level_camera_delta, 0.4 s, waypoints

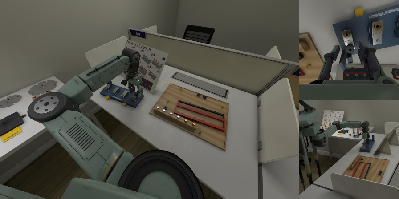R -93 468 485, 0 100 0, -76 0 64, 54. Base. Head 12 48. Camera 543, 0 74 67, 100 0 0

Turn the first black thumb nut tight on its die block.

R510500493500474500500 B500500500
